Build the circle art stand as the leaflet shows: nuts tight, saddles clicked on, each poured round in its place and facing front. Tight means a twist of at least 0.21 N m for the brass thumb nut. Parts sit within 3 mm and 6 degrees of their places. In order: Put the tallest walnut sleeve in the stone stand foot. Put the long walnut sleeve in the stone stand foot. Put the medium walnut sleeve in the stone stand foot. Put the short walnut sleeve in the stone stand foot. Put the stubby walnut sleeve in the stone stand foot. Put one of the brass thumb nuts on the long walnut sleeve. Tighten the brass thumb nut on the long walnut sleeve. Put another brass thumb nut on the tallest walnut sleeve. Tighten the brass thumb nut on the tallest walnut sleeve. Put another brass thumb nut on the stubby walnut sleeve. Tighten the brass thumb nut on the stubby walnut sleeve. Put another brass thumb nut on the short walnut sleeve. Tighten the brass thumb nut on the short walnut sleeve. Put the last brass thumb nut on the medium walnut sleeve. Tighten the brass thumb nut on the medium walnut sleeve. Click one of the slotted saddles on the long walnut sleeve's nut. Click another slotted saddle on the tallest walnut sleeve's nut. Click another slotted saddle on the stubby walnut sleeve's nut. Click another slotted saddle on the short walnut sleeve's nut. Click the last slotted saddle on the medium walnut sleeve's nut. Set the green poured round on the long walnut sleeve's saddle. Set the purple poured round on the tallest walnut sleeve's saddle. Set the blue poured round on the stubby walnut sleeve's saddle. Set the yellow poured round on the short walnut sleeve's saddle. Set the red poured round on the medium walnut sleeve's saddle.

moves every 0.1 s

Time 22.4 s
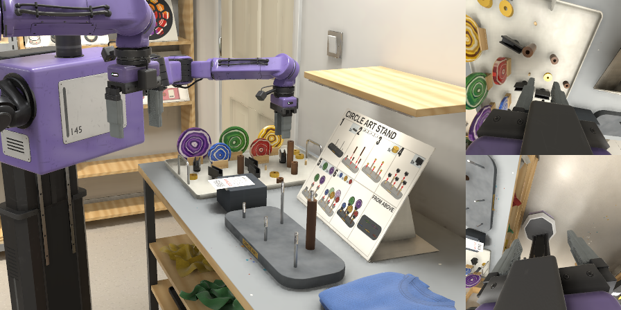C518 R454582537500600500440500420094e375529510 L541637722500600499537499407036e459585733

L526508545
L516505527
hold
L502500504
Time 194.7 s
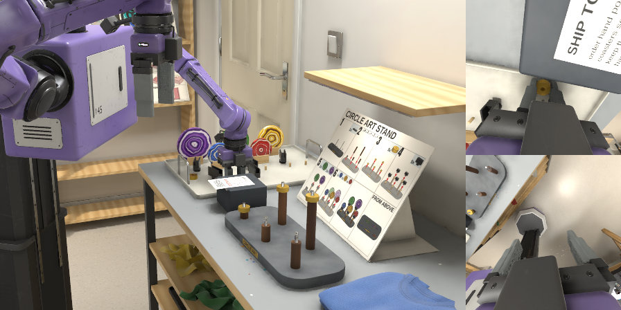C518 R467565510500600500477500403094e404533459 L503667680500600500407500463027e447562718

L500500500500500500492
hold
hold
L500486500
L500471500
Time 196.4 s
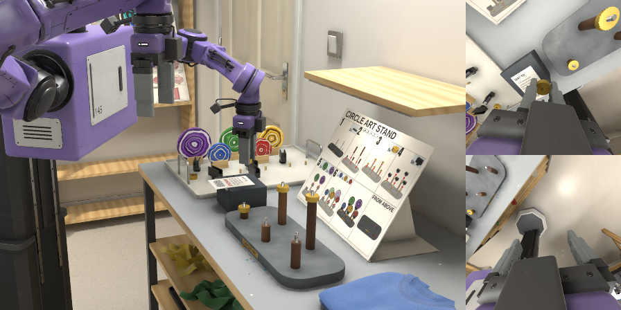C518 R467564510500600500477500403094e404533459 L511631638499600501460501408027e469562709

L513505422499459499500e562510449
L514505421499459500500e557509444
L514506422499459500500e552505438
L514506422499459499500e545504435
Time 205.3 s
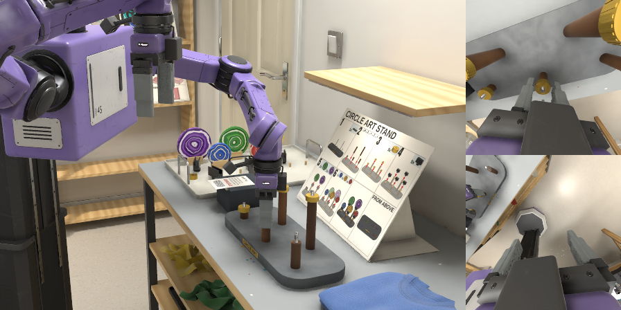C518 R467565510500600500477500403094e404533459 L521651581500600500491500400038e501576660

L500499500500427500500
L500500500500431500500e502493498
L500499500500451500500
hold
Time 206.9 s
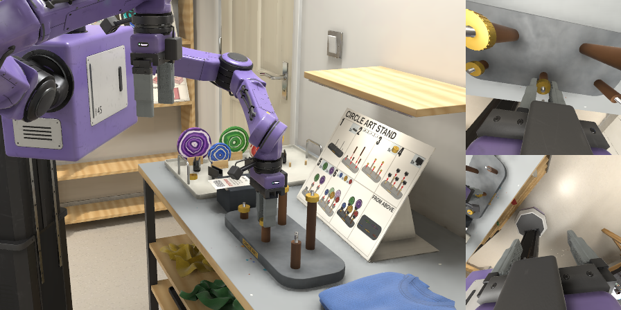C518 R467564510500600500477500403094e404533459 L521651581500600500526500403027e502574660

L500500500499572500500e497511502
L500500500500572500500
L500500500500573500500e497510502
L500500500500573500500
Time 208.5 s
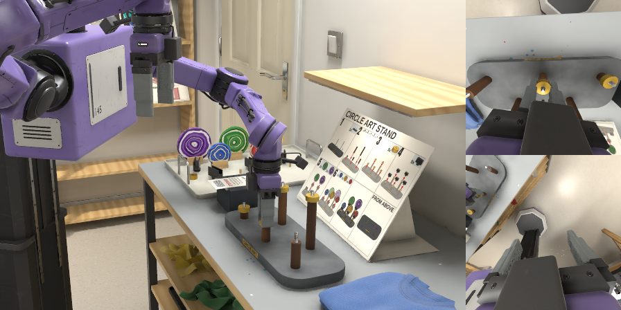C518 R467564510500600500477500403094e404533459 L520651581500600500495500600027e498584661

L501500500500572500500e497508500
L501500500500572500500
L501500500500573500500e497508500
L501500500500573500500
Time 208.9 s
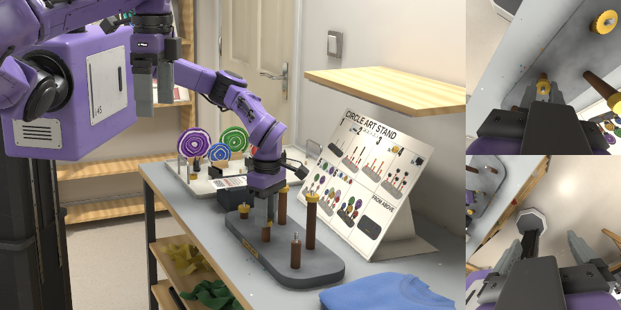C518 R467565510500600500477500403094e404533459 L520651581500600500562500578027e497586661

L501500500500573500500e496508500
L501500499500569500500
L501500499500549500500
L501500499500527500500
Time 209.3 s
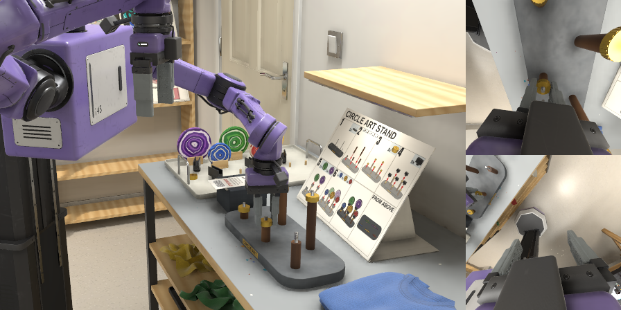C518 R467564510500600500477500403094e404533459 L521651582500600500600500508027e497588661

hold
hold
hold
hold
L500500499500499500511
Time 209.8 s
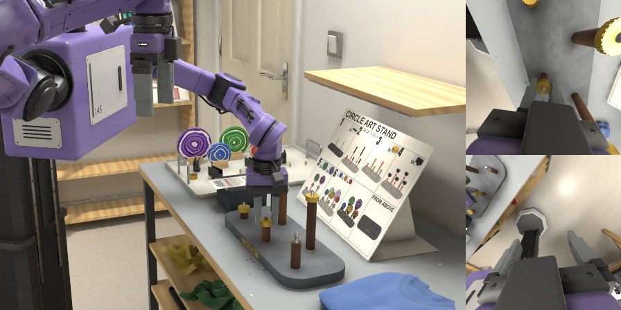C518 R467564510500600500477500403094e404533459 L521651582500600500600500503027e497588661

hold
hold
L500500500
L500500500499488500500e499502501
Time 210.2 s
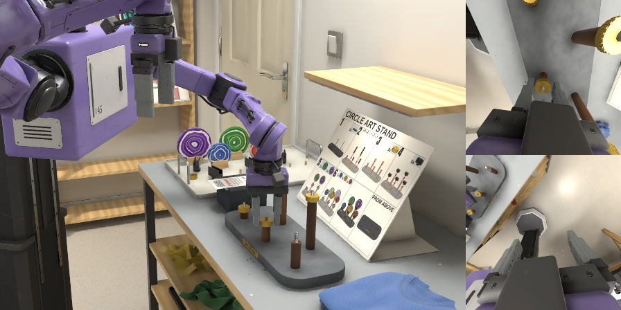C518 R467565509500600500477500403094e404533459 L521651581500600500600500504038e497588661

L500500500500465500500e500500501
L500500500500444500500e500500501
L500500500500432500500
L500500500500429500500e502494501
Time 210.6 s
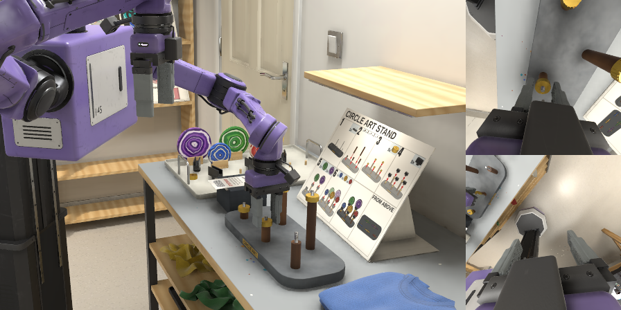C518 R467565510500600500477500403094e404533459 L521651581500600500586500552038e497588661

L499500500500428500500
L499500501500427500500e502495500
L500499501500427500500
L500500501500427500500e502496500
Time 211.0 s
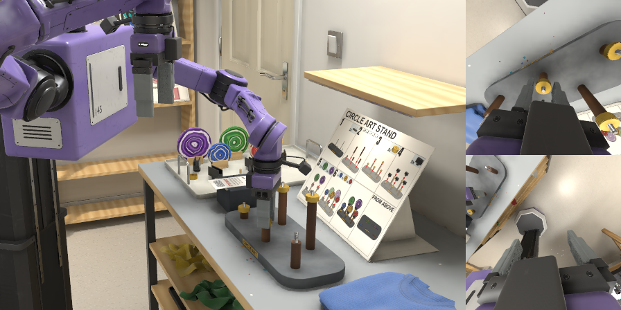C518 R467565510500600500477500403094e404533459 L521651581500600500529500596038e498585661

L501500500500428500500
L500500500500428500500e502495499
L500500500500428500500
L500499500500427501500e502495499
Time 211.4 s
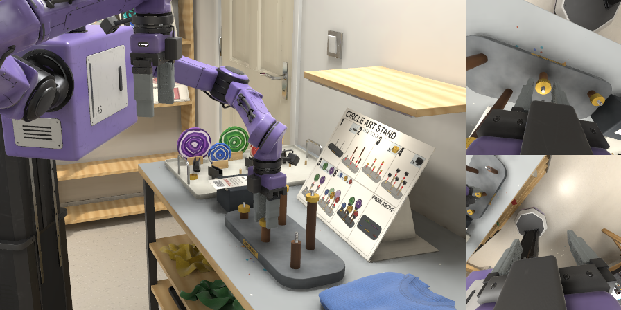C518 R467564510500600500477500403094e404533459 L521651581500600500440500580038e499583661

L500499500500427501500
L500500500500427501500e502496499
L500500500500428500500
L500500500500428500500e502495499
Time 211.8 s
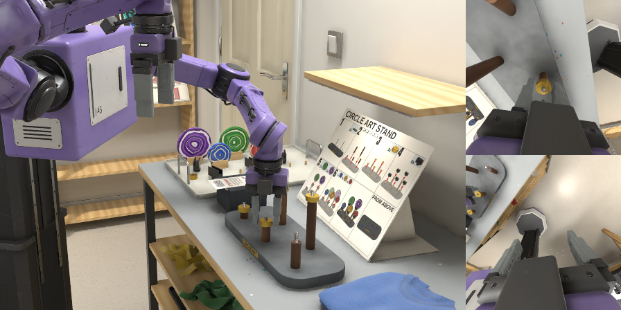C518 R467565510500600500477500403094e404533459 L521651581500600500402500519038e499581661

L500500500500427500500
L500500500500427500500e502494499
L500500500500427500500
L499500500500428501500e502495498
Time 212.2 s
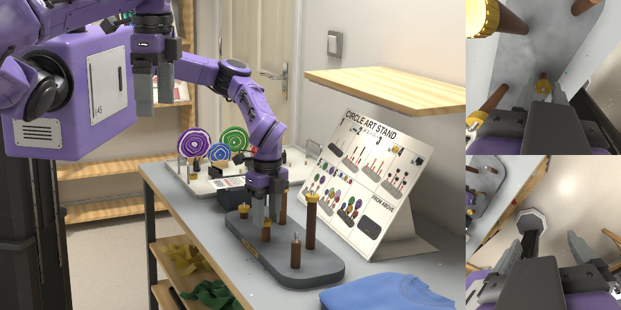C518 R467565510500600500477500403094e404533459 L521651581500600500427500432038e500578661

L500499501500428501500
L500500500500428501500e502494498
L500500500500427500500e502493499
L500500500500427500500e502493498
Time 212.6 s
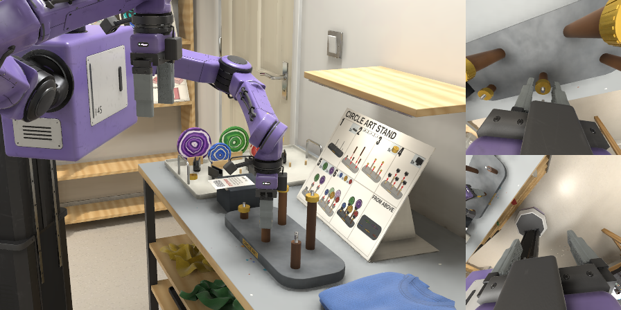C518 R467565510500600500477500403094e404533459 L521651581500600500501500400038e501576660

L499500500500427500500e502493499
L500499500500440500500
L500499500500462500500
hold
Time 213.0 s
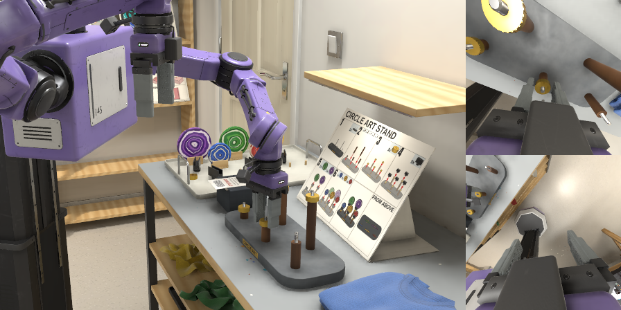C518 R467565510500600500477500403094e404533459 L521651581500600500566500425038e502573660

hold
L500500500500500500492
hold
hold
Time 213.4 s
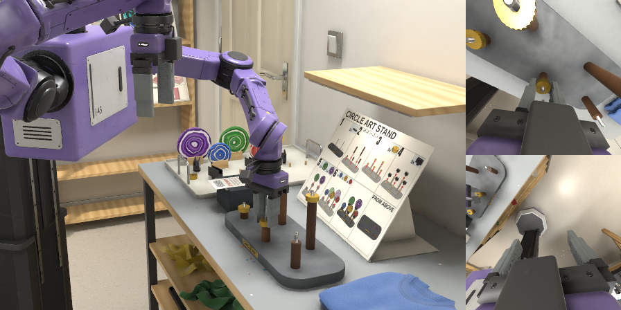C518 R467565510500600500477500403094e404533459 L521651581500600500569500428030e502573660

L500500500500500500492
hold
hold
L500500500500513500500
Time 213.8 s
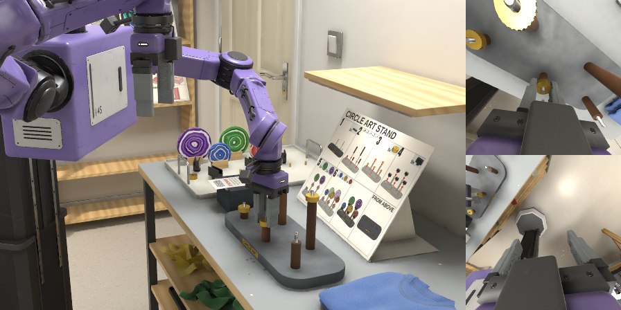C518 R467564510500600500477500403094e404533459 L521651581500600500569500428027e502573660

L500500500500535500492e498506502
L500500500500556500500
L500500500500568500500e497511502
L500500500500571500500
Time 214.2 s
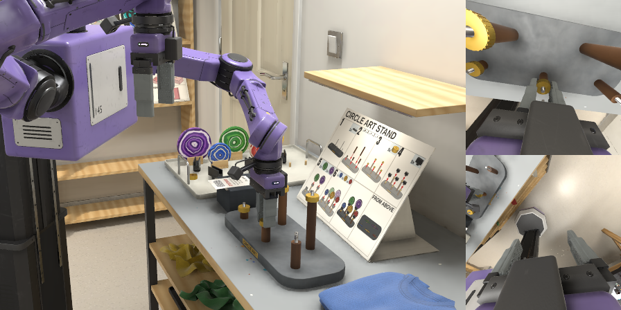C518 R467564510500600500477500403094e404533459 L521651581500600500526500403027e501575660

L500500500500572500500e497511501
L500500500500572500500
L500500500500573500500e497510501
L500500500500573500500
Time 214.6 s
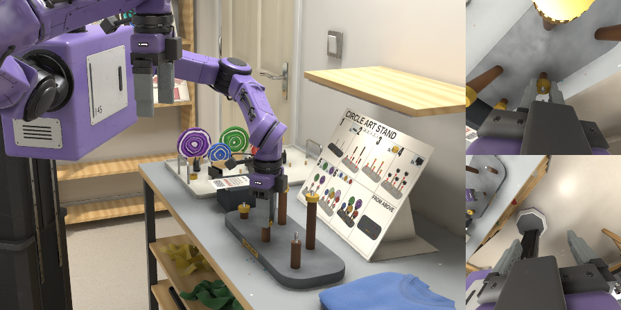C518 R467564510500600500477500403094e404533459 L521651581500600500446500416027e501578661

L500500500500573500500e497509501
L500500500500573500500
L500500500500572500500e497509501
L500500500500572500500
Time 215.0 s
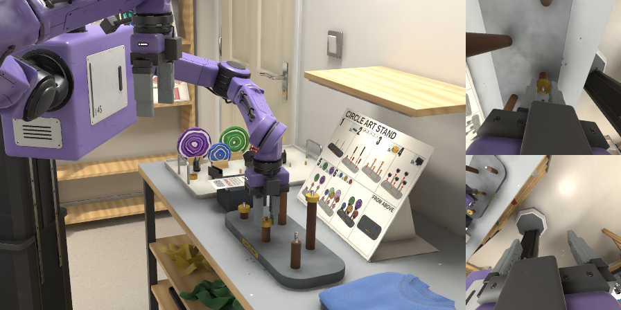C518 R467564510500600500477500403094e404533459 L521651581500600500401500484027e500580661

L500500500500572500500e497509502
L500500500499573500500
L500500500499573500500e497508501
L501500500500573500500e497507501
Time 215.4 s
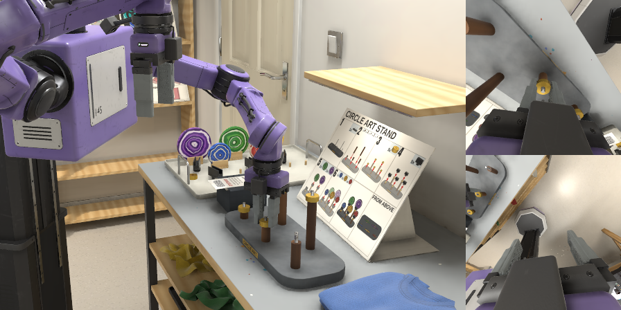C518 R467565510500600500477500403094e404533459 L521651581500600500416500554027e499582661

L501500500500573500500e496509501
L501500500500573500500
L501500500500572500500e497507501
L501500500500572500500
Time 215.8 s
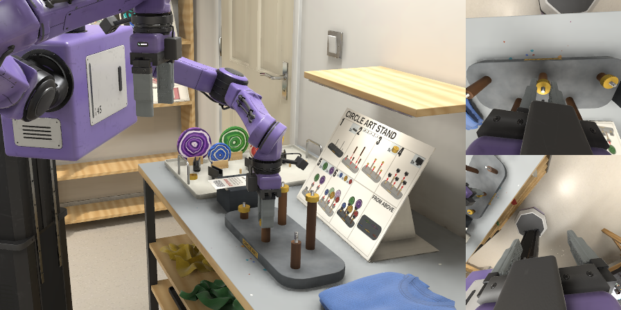C518 R467564510500600500477500403094e404533459 L520651581500600500495500600027e498585661

L501500500500572500500e497507501
L501500500500573500500e497507500
L501500500500573500500
L501500500500573500500e497507500
